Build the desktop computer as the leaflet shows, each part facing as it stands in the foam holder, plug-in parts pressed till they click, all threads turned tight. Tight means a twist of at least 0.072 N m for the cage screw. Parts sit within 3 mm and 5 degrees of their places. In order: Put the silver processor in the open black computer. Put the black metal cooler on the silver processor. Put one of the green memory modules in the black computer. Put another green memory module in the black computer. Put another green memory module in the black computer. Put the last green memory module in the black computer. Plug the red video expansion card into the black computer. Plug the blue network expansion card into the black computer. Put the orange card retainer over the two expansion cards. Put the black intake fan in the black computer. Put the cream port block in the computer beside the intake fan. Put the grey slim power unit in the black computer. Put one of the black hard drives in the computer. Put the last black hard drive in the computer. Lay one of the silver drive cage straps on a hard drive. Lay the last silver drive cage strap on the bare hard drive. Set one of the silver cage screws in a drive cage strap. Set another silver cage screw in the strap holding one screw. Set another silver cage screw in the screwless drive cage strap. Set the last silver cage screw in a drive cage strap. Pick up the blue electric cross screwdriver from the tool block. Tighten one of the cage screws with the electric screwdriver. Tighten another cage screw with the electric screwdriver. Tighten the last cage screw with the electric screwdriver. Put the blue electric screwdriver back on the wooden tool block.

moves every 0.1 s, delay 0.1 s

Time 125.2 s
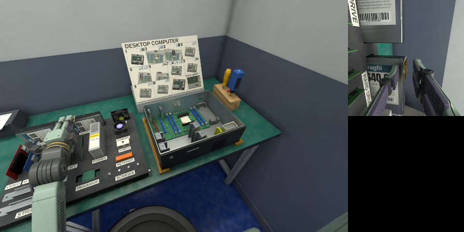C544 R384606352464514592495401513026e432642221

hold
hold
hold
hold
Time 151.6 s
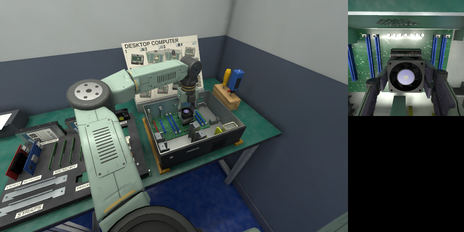C544 R512619381500600500593500536058e444556321

hold
hold
hold
hold
R500494499
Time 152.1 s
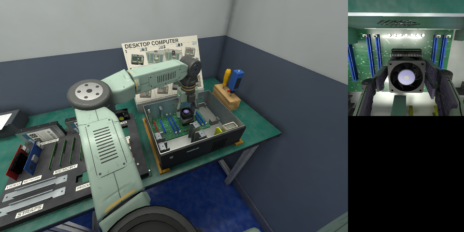C544 R512619381500600500593500536068e445556322

R500486499
R498475499
R494469498500500500460
R481469493500500500460
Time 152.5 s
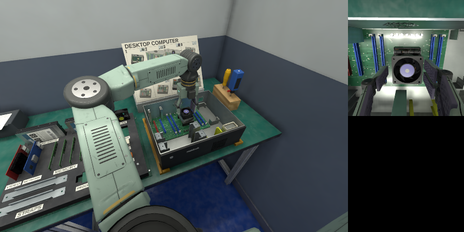C544 R512612381500600500593500536068e445553321

R466476486500500500460
R455483482500500500460
R451487479500500500463e465498469
R450492479e466501467
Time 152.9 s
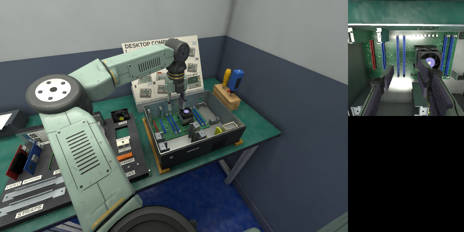C544 R497602375500600501593500536042e435547312

R448495479
R447497479
R447498479
R447499479
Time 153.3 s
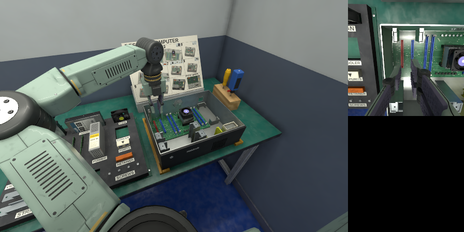C544 R474600366500600501593499537018e421548296

R449500479
R449500479
R448501479
R447501478
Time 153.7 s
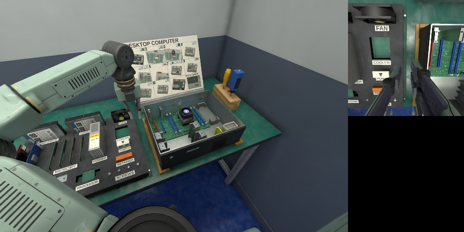C544 R452599357500600501593499536018e411549280

R448501478
R449501479
R447502479e491510469
R449504479
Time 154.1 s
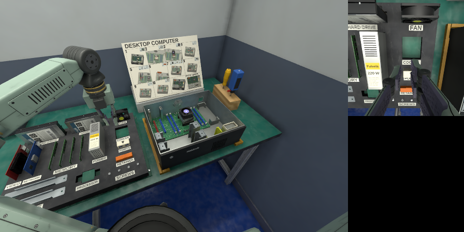C544 R430600348500600501593499537018e405552263

R448507479
R450512480
R452518481
R461526484
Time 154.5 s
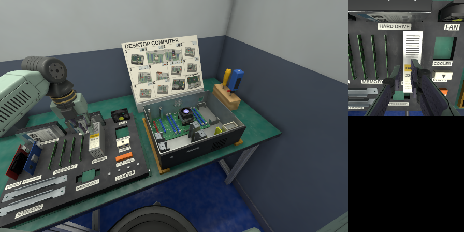C544 R408604339501600500593499537018e402557251

R470531488
R484526494
R494519497
R500509500
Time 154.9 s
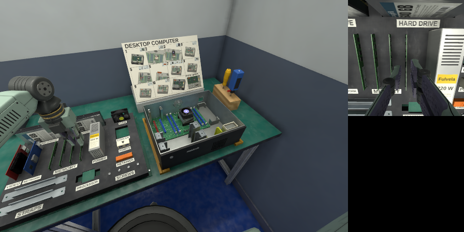C544 R397615335500600500593500537018e401563245

hold
R500500500
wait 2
R500502500
R500506500
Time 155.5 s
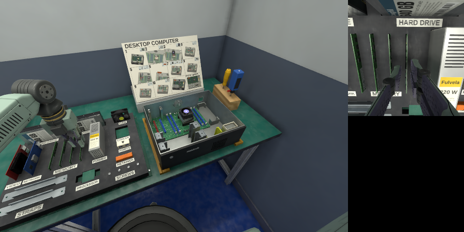C544 R397617335500600500593500537018e401564245

R500510500499501500500
R500513501
R500511501
R501508500
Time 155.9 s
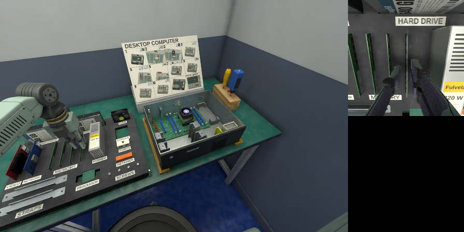C544 R397621335500600499593500536018e400566245

hold
hold
R499500500
R499500500500500500482
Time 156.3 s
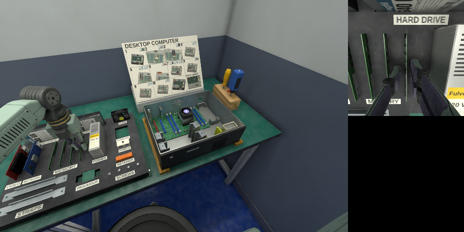C544 R397623335500600499593500536018e400567245

hold
hold
hold
hold
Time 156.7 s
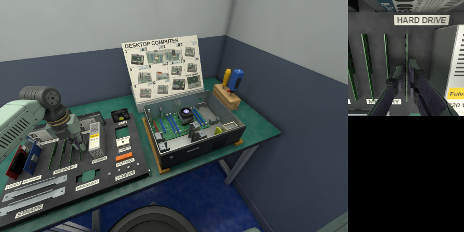C544 R397623335500600499593500536006e400567245

hold
hold
hold
hold
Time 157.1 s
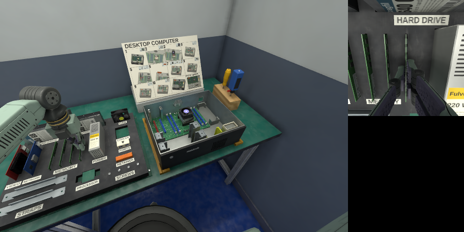C544 R397623335500600499593500536002e400567245

hold
R500493500
R500485500
R501473500
R504464501
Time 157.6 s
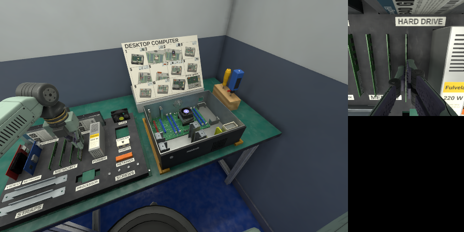C544 R397618335500600499593500536002e401566245

R514460506
R526463511
R538470515
R547477519e504488523
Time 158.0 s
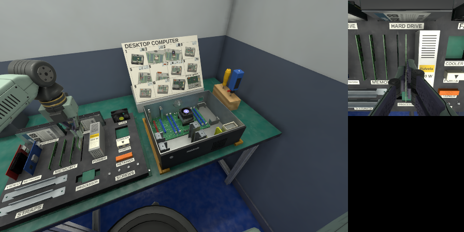C544 R405602338500600500593500536002e402557248

R551485521
R550490521
R551493521
R551494520
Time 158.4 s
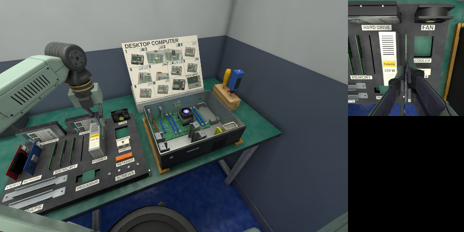C544 R426596347499600499593501536002e404552259

R553496521
R552498521
R552499521
R552500521
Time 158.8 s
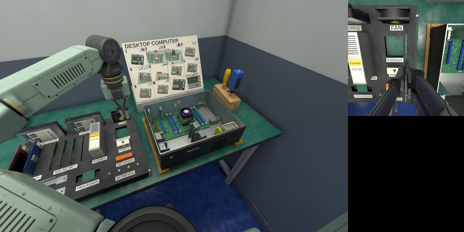C544 R449595355500600499593501536002e409548274

R551501521
R553501521
R552501521
R553503521
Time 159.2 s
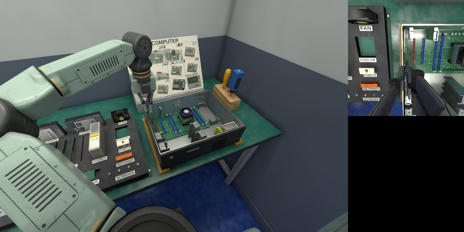C544 R472595364500600499593501536002e418545290

R552504521e529501537
R551505521e531503536
R551506521e533503534
R552508521e536504533
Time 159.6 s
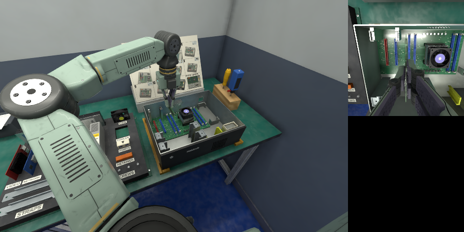C544 R494597373500600499593501536002e431544306

R551510520
R551513520
R549516520
R546520519
